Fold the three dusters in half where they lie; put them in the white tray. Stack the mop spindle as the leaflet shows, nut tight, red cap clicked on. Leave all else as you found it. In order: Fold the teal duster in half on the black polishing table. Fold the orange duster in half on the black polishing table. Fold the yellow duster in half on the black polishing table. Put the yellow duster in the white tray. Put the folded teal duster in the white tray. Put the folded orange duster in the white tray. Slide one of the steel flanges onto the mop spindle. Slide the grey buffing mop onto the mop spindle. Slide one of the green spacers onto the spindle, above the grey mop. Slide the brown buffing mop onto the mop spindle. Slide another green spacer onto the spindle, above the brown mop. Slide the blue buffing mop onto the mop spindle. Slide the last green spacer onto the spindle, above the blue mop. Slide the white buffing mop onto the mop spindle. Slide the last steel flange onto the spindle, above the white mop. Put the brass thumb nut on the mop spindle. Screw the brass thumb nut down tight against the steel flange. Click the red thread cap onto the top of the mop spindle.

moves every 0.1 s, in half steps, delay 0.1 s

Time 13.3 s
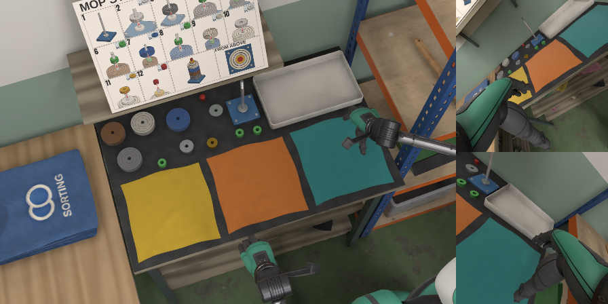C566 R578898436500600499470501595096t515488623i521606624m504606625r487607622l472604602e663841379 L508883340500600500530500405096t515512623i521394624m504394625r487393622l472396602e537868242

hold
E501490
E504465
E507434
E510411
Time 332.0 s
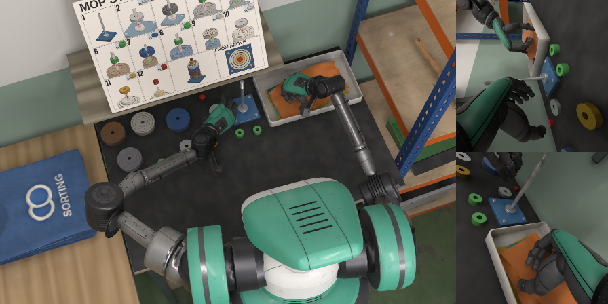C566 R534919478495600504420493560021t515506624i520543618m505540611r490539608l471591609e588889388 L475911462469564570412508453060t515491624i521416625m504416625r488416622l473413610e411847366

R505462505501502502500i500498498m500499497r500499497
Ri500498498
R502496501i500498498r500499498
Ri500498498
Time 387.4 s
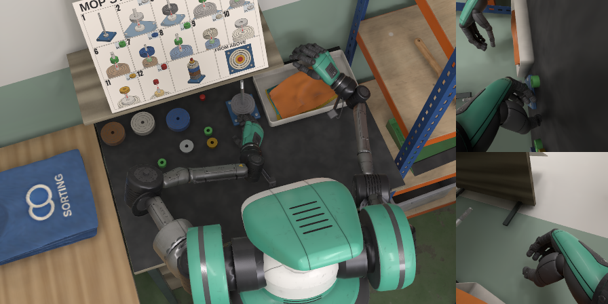C566 R538896499422534553477406525020t515529624i521564625m504565625r488564622l472567609e582890388 L492925452442564550440508420024t516468624i522432626m504424625r488424622l473422609e432860383

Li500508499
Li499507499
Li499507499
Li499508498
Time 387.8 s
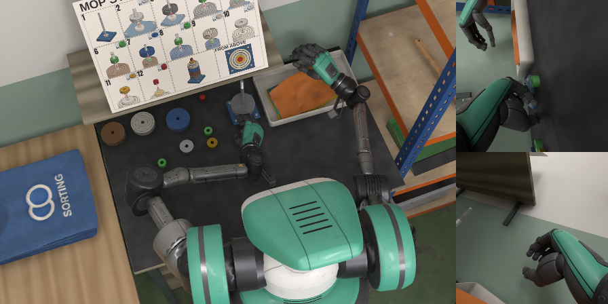C566 R538896499422534553477406525020t515529624i521564625m504565625r488564622l472567609e582890388 L492925452442564550440508420018t516466624i521442624m504424625r488424622l473422609e432860383

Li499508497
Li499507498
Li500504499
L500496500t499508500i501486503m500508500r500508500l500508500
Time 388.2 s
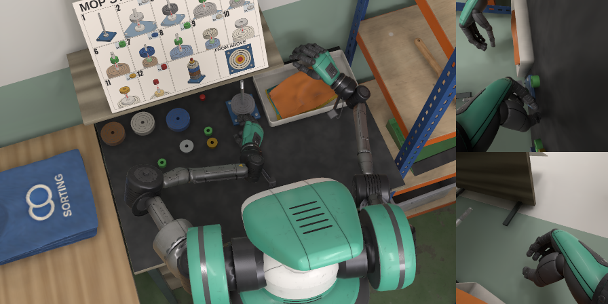C566 R538896499422534553477406525020t515529624i521564625m504565625r488564622l472567609e582890388 L492925452442564550440508420013t516466624i520451622m504424625r488424622l473422609e432860383

L501476496t499510500i501479504m500506500r500506500l500506500
L500456494t499508500e487476501
L496458493500502500500e486474498
L491474494500504500500
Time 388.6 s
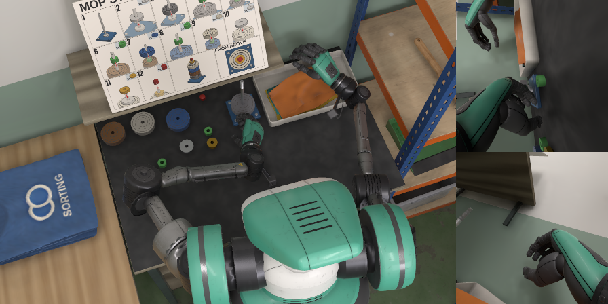C566 R538896499422534553477406525020t515529624i521564625m504565625r488564622l472567609e582890388 L492919452442564550440508421029t515475624i521432626m504430625r488430622l473428609e430856383

L485484494500508500500
L479488492500512500500
L472488490502518501500
L465488491502522501500
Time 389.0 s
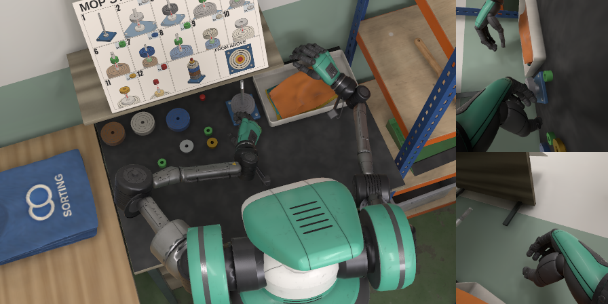C566 R538896499422534553477406525020t515529624i521564625m504565625r488564622l472567609e582890389 L488916450446564554434508425030t515476625i521431626m504430625r488430622l473428609e423853378

L460492487500528500500
L456494486500532500500
L454494488502534501500e445470436
L452496487500534500500
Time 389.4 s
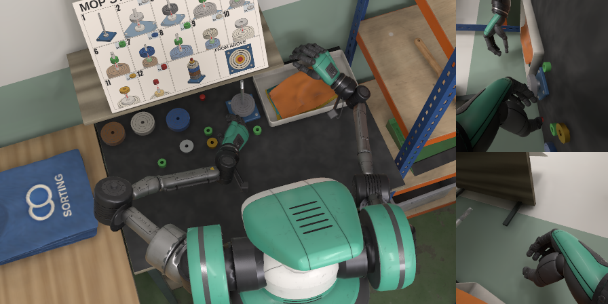C566 R538896499422534553477406525020t515529624i521564625m504565625r488564622l472567609e582890389 L480914448459564565420508441030t515476625i521431626m504430625r488430622l473428609e411848365

L456496488500534500500
L462500488501530498500
L477500492501518498500
L492500498
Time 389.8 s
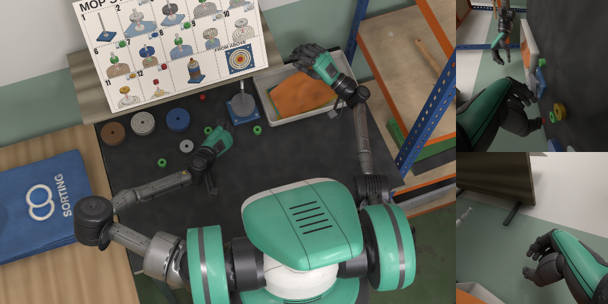C566 R538896499422534553477406525020t515529624i521564625m504565625r488564622l472567609e582890389 L472914446475564573409509460030t515476625i521431626m504430625r488430622l473428609e404845354

hold
hold
hold
hold
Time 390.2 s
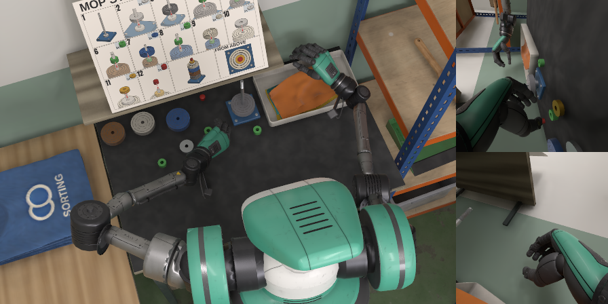C566 R538896499422534553476406525020t515529624i521564625m504565625r488564622l472567609e582890388 L472914446476564573408509461030t515476625i521431626m504430625r488430622l473428609e404845354

Lt500501500i500498500m500501500
Lt500509502i499489502m500508496r500505498l500502500
Lt500521501i497476501m501519479r501522485l502515495
Lt500530499i495471498m502524460r502528467l506529480
Lt500527497i495476496m501515459r502522454l506529463
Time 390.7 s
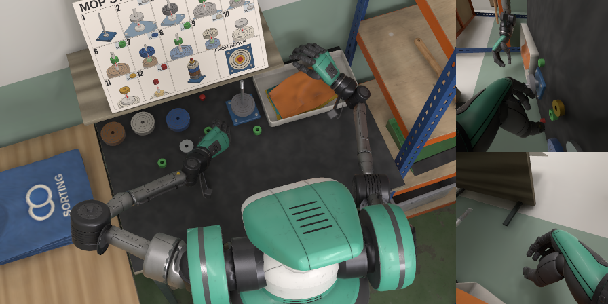C566 R538896499422534553477406525020t515529624i521564625m504565625r488564622l472567609e582890388 L472914446476564573408509461051t515496626i518407627m505451601r489453604l477446602e404845354

Lm501505474r501507463l502517461
Lr501501483l500502475
Lm500500496l500500490
Lr500500498l501500498
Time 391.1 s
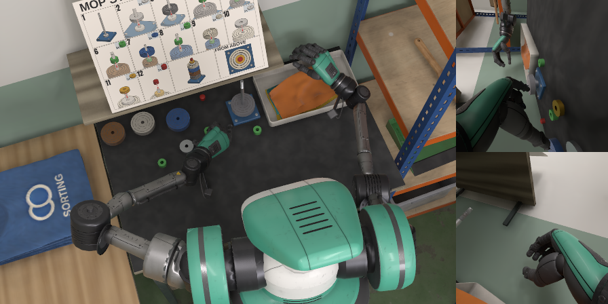C566 R538896499422534553477406525020t515529624i521564625m504565625r488564622l472567609e582890388 L472914446476564573408509461072t515512623i515394624m506456574r490461569l478462563e404845354

L500500500499500502500t500495502i500511502m500500499r500499497l501500497
L497500503499502504500t500489502i500516502
L497500505499502504500t500488501i500515501
L496504507499502504500t500489500i500511500
L496506507497504505500i500511500
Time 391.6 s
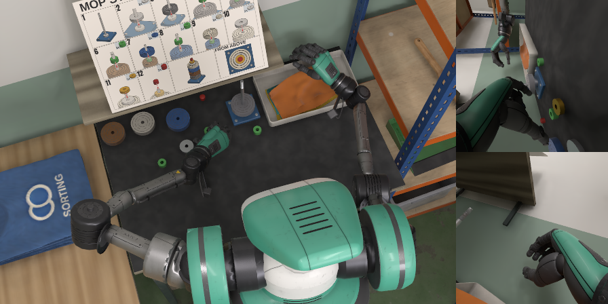C566 R538896499422534553477406525020t515529624i521564625m504565625r488564622l472567609e582890388 L472914447475564573408507462053t515502625i515411626m506456574r490460566l479461560e404844355

L494506509497504505500i500511500
L494506509498504506500t500497499i500504500
L495510509t500491500i500505500
L495510511499502504500t500489500
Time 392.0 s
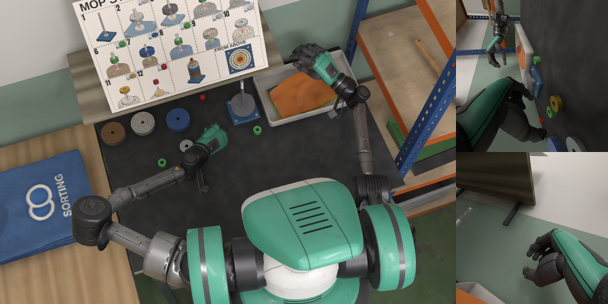C566 R538896499422534553477406525020t515529624i521564625m504565625r488564622l472567609e582890388 L470916448474564572406502465041t515495625i515422626m506456574r490460566l479461560e405843357

L495512511499502504500t500491500
L495512511t500500499i500504499
L495514509498500501500t500492499i501512498m500500498r500500498l500500498
L495514509t500497500i500499500m500500501r499500500l500500499
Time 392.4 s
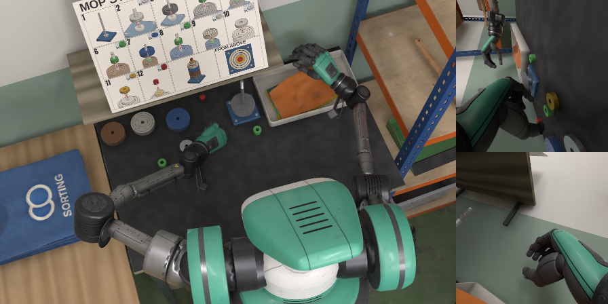C566 R538896499422534553476406525020t515529624i521564625m504565625r488564622l472567609e582890388 L469919451474564572406500466029t515486624i515427625m506456574r490460566l479461560e406844359

L495516511500500500500t500492499i500504499m501500500r499500500
L495518509t499500500i499494501m500500501r500500501l500500501
L496516507t500501500
L498516508
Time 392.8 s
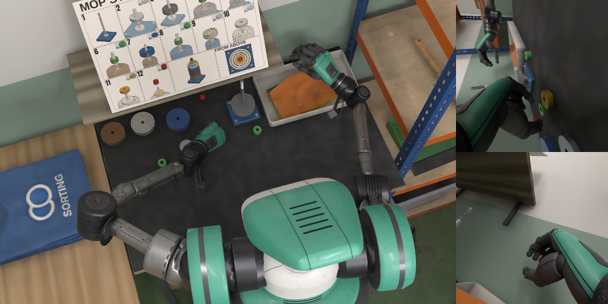C566 R538896499422534553476406525020t515529624i521564625m504565625r488564622l472567609e582890388 L468922453474564572406500466023t515480624i515428625m506456574r490460566l479461559e407846360

L498514508
L497512505
hold
hold
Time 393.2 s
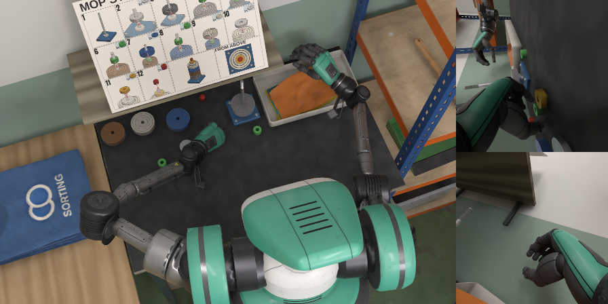C566 R538896499422534553476406525020t515529624i521564625m504565625r488564622l472567609e582890388 L467925454474564572406500466025t515481624i515425626m506456574r490460566l479461560e408848361

hold
L502500499
L502504501
L502506501
L501506502
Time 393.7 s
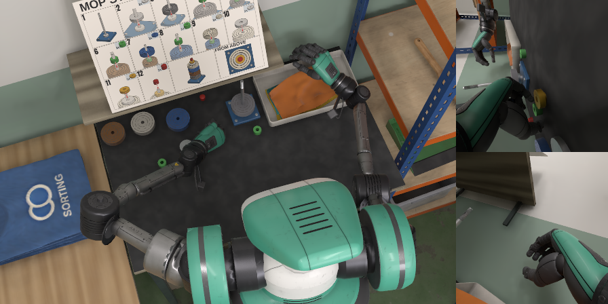C566 R538896499422534553477406525020t515529624i521564625m504565625r488564622l472567609e582890388 L468926455474564572406500466025t515481624i515425626m506456574r490460566l479461560e408848361

L502504501
hold
hold
hold
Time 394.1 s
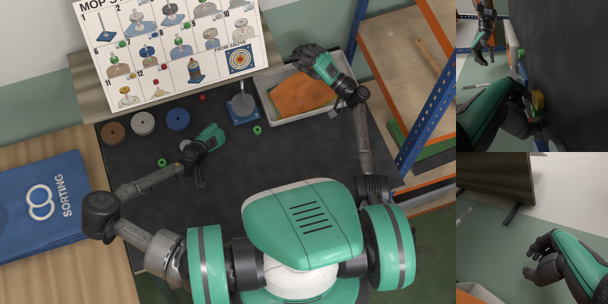C566 R538896499422534553477406525020t515529624i521564625m504565625r488564622l472567609e582890388 L468927455474564572406500466026t515482624i515425626m506456574r490460566l479461560e408849361

Lt500494500i500506500
Lt500489500i500512500
Lt500496500i500504499
Lt501492499i501508498m500500498r500500498l500500498
Lt501487497i501513496m500500497r500500497l501500497
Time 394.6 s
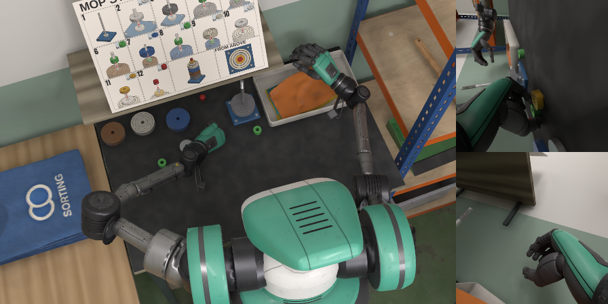C566 R538896499422534553477406525020t515529624i521564625m504565625r488564622l472567609e582890388 L468927455474564572406500466013t515474624i516434625m506456573r490460566l479461559e408849361

Lt501486497i501513497m500500497r500500497
Lt501492498i501507498m500500497r500500497l501499497
Lt501492498m500500497r500500497
Li501508498m500500497r500500497l500500498
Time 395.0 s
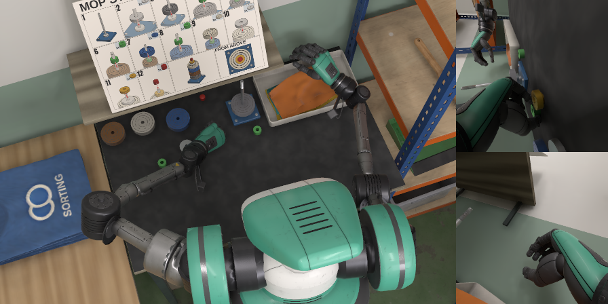C566 R538896499422534553477406525020t515529624i521564625m504565625r488564622l472567609e582890388 L468927455474564572406500466010t515472624i515436624m506456569r490460561l479460555e408849361

Lt501491498m500500497r500500497l500500498
Li501509498m500500497l500500498
Lt501490498i502510498m500500497r500499497l500499498
Lm500500497l500499498
Lt501489497i502511497m500499498
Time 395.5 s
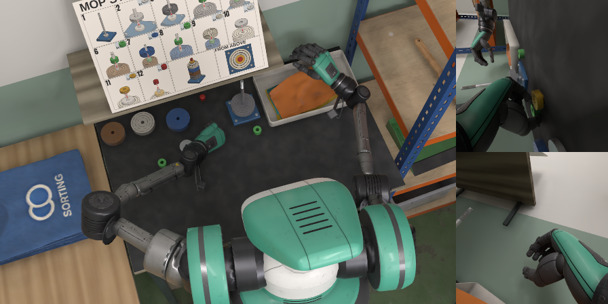C566 R538896499422534553477406525020t515529624i521564625m504565625r488564622l472567609e582890388 L468927455474564572406500466010t515472624i516436625m506456564r491459557l479460552e408849361

Lm500499498r499499499l500499499
hold
Lt501488497r500498499
L500500500i501512496
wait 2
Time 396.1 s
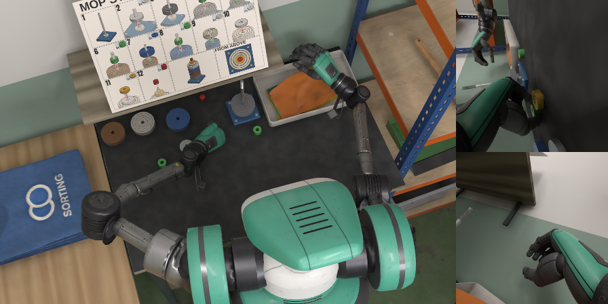C566 R538896499422534553477406525020t515529624i521564625m504565625r488564622l472567609e582890388 L468927455474564572406500466010t515471624i515436625m506455562r490457556l478459551e408849361

L501480498t501487496i502512496
L501460498
L502450499
L505452497e498460501
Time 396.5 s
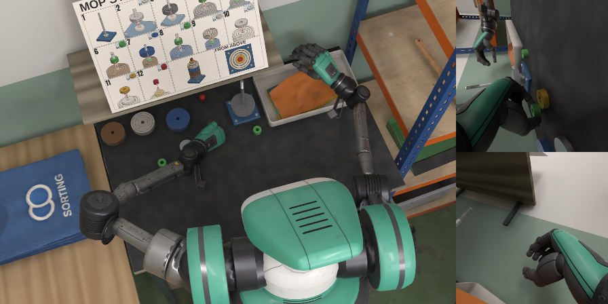C566 R538896499422534553477406525020t515529624i521564625m504565625r488564622l472567609e582890388 L468921455474564572406500466010t515471624i515436625m506455562r490457556l478459551e407844361

L509452498500496500500
L514452502500490500500
L522454504500488500500
L526454505500486500500
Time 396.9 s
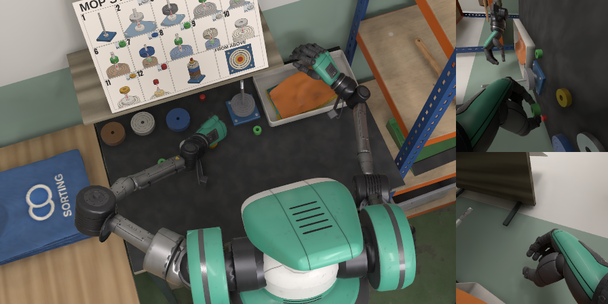C566 R538896499422534553477406525020t515529624i521564625m504565625r488564622l472567609e582890389 L470911454471564571408500461010t515471624i515436625m506455562r490457556l478459551e408837362

L528450503499484502500
L529446501499486502500
L527440501500488500500
L523436500500488500500e515458514
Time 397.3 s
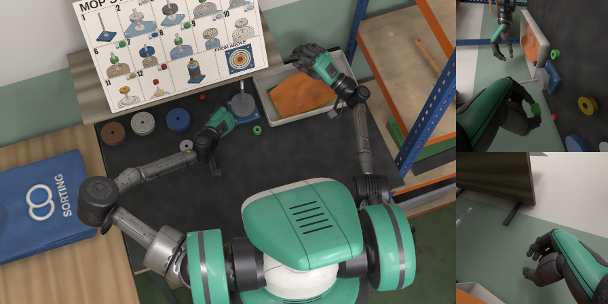C566 R538896499422534553477406525020t515529624i521564625m504565625r488564622l472567609e582890389 L476900455463564567412500452010t515471624i515436625m506455562r490457556l478459551e411832366

L523432500500488500500e517458515
L525432500500488500500e515460512
L527440501498490499500
L528444503500492500500
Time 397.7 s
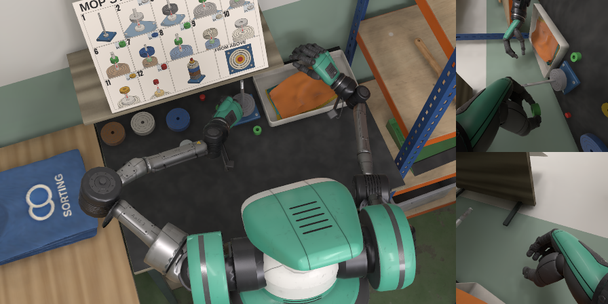C566 R538896499422534553476406525020t515529624i521564625m504565625r488564622l472567609e582890388 L480886455458564564417500445010t515471624i515436625m506455562r490457556l478459551e414823369

L530460510500492500500
L534472519500492500500
L536482534500494500500
L540486546500496500500
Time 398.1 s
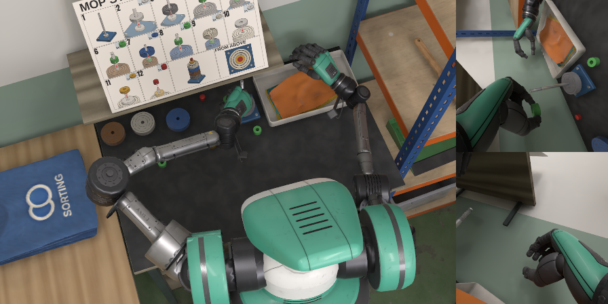C566 R538896499422534553477406525020t515529624i521564625m504565625r488564622l472567609e582890388 L487878458454564561420500440010t515471624i515436625m506455562r490457556l478459551e421820375

L535492549
L529498547e541496532
L521504545e535498526
L516506540
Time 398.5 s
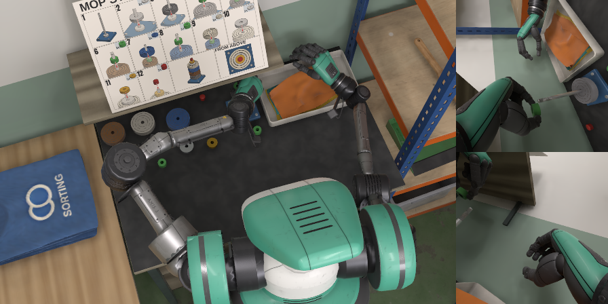C566 R538896499423534553477406525020t515529624i521564625m504565625r488564622l472567609e582890388 L494877469453564560421499439010t515471624i515436625m506455562r490457556l478459551e430819382

L508504523
hold
L500498500
hold
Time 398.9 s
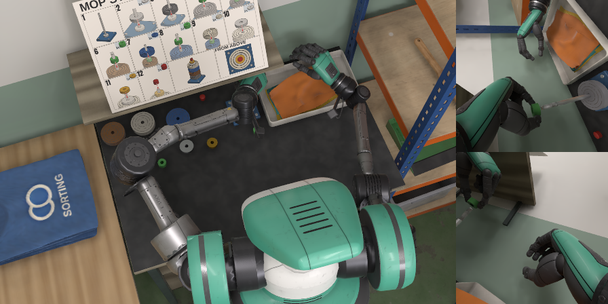C566 R538896499422534553477406525020t515529624i521564625m504565625r488564622l472567609e582890388 L495878473453564560421499439010t515471624i515436625m506455562r490457556l478459551e432820384

Li502513496r499501503l501500502
hold
Ll501500502
Lr499501503l501500502
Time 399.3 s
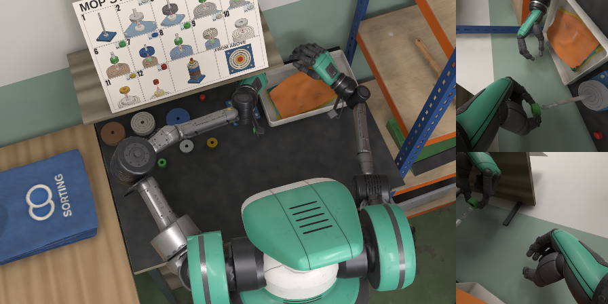C566 R538896499422534553477406525020t515529624i521564625m504565625r488564622l472567609e582890388 L495878473453564561421500439010t515471624i515436625m506455562r490458559l479459553e432820384

Ll501500502
Lr499500503l501500502
Lr499500503l501500502
Lr499500503l501500502
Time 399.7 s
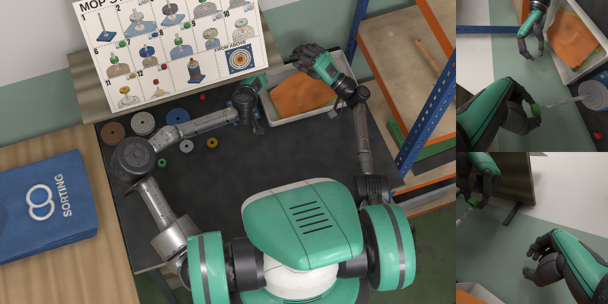C566 R538896499422534553477406525020t515529624i521564625m504565625r488564622l472567609e582890388 L495878473453564561421500439010t515471624i515436625m506455562r489459562l479459556e432820384

Lr499500503l501500502
Lr499500503l501500502
Lr500500503l501500503
hold
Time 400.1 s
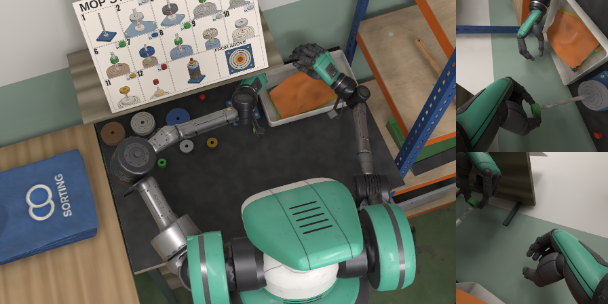C566 R538896499422534553477406525020t515529624i521564625m504565625r488564622l472567609e582890388 L495878473453564561421500439010t515471624i515436625m506455562r488458567l478459560e432820384

hold
L499502502
L499502504501500498500
L499502504
L499502504
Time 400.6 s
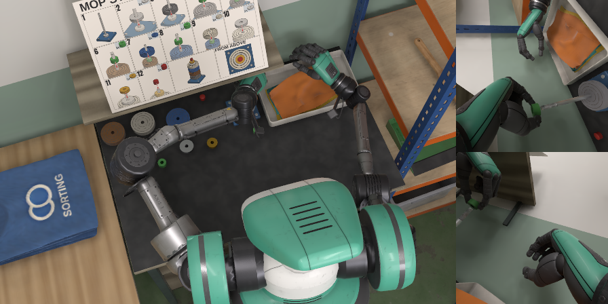C566 R538896499422534553477406525020t515529624i521564625m504565625r488564622l472567609e582890388 L495878474453564561421500439010t515471624i515436625m506455562r488458567l479459560e432820384

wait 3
Lr501501501l500501502
Lr501499503l500500503
Lr500500503
Lr499499503l500500503
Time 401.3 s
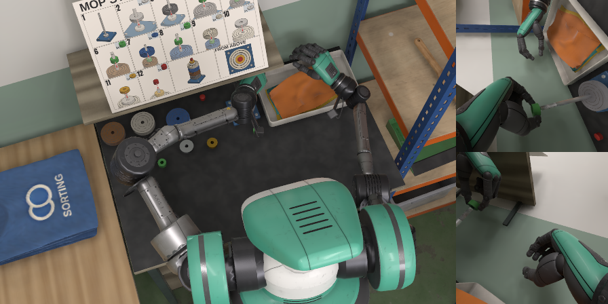C566 R538896499422534553477406525020t515529624i521564625m504565625r488564622l472567609e582890388 L495879474453564561421500439010t515471624i515436625m506455562r489458569l478460563e432820384

Lr499499503l500500503
Lr499499503l500500503
Lr500499503l500499503
Lr500499503l500499503
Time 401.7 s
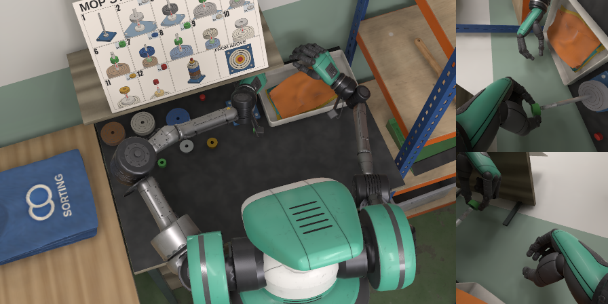C566 R538896499422534553477406525020t515529624i521564625m504565625r488564622l472567609e582890388 L495879474453564561421500439010t515471624i515436625m506455562r488457573l478460566e432820384

Lr500499503l500499503
Lr500499503l500499503
Lr500499503l500499503
hold
Lr501503500l502502500
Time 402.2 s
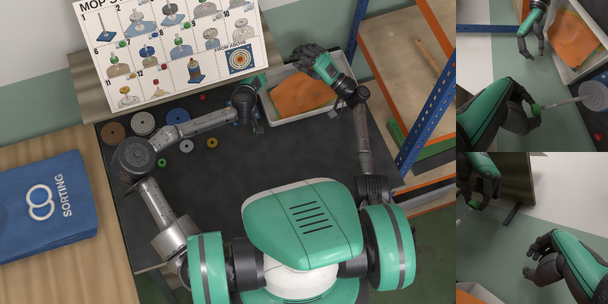C566 R538896499422534553477406525020t515529624i521564625m504565625r488564622l472567609e582890388 L495879474453564561421500439010t515471624i515436625m506455562r488455578l477458571e432820384

Lr501501497l501501497
Lr501501496l501501497
Lr501501496l500501497
Lr500501497l500501497
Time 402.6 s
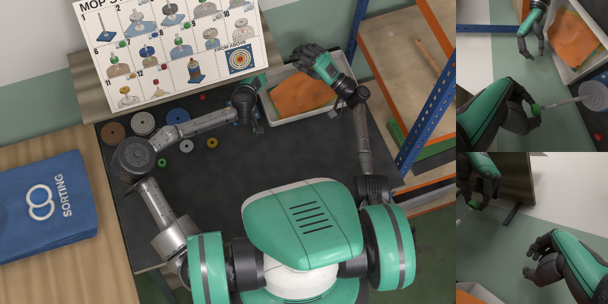C566 R538896499422534553477406525020t515529624i521564625m504565625r488564622l472567609e582890388 L495879474453564561421500439010t515471624i515436625m506455562r489457575l479460568e432820384

Lr500501497l500501497
Lr500501497l501501497
hold
hold
hold
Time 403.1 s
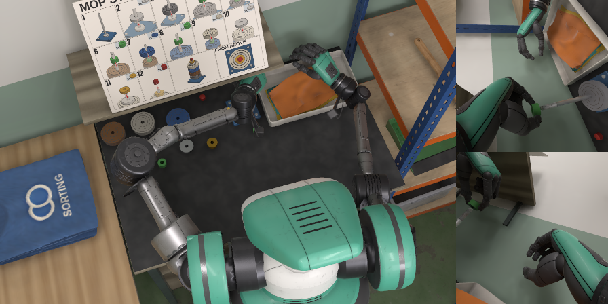C566 R538896499422534553477406525020t515529624i521564625m504565625r488564622l472567609e582890388 L495879474453564561421500439010t515471624i515436625m506455562r490459571l479461564e432820384

L502502501
L502506501
L502510501
L500512500
L500512500
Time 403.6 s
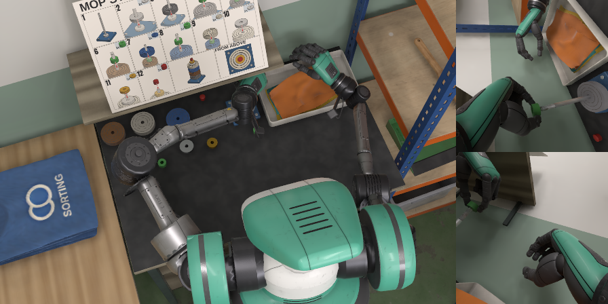C566 R538896499422534553477406525020t515529624i521564625m504565625r488564622l472567609e582890388 L495881474453564561421500439010t515471624i515437625m506455562r490459571l479461564e432821385

L500510500
L501510498
L501512498
L500510500
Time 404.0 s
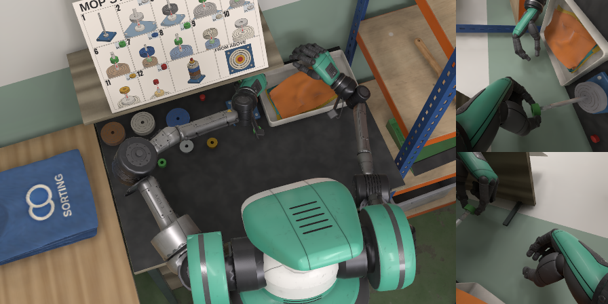C566 R538896499422534553477406525020t515529624i521564625m504565625r488564622l472567609e582890388 L495883474453564561421500439010t515471624i515437625m506455562r490459571l479461564e432823385

L500504500
hold
hold
L500500500
L500504500503500503500
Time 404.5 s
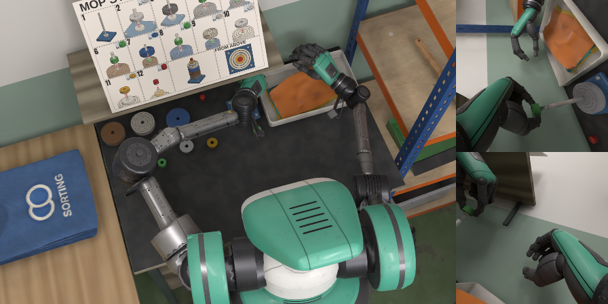C566 R538896499422534553477406525020t515529624i521564625m504565625r488564622l472567609e582890388 L495884474453564561421500439010t515471624i515437625m506455562r490459571l479461564e433823385

L501508498510498509500
L501510498513498512500
L501510498512500509500
L502512499511500507500
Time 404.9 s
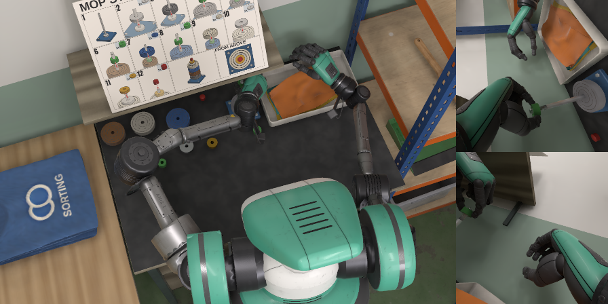C566 R538896499422534553477406525020t515529624i521564625m504565625r488564622l472567609e582890388 L495885474449557565421500438010t515471624i515437625m506455562r490459571l479461564e434826386

L502512499509500505500
L501512498505500503500
L501512498503500503500
L501512498e505502503
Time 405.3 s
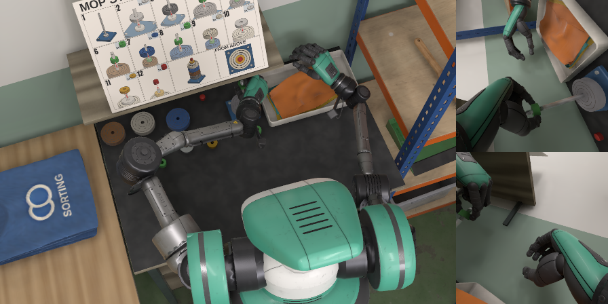C566 R538896499422534553476406525020t515529624i521564625m504565625r488564622l472567609e582890388 L495888474448552568421501439010t515471624i515437625m506455562r490459571l479461564e434828387

L500512500501500502500e507500504
L500510500
L500512500
L501514498
